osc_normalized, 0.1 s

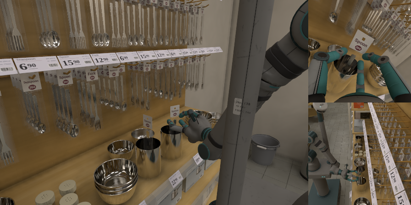R 253 535 202, 36 93 -4, 93 -36 0, 39, tips 0 -53 182, 15 11 180, -13 11 179. Camera -432 88 552, 71 63 -31, 66 -75 -1

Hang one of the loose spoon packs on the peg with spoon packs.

[0.000, 0.000, 0.108, 0.000, 0.000, 0.000, 0.74, 0.000, 0.000, 0.000, 0.000, 0.000, 0.000, 0.000, 0.000, 0.000]
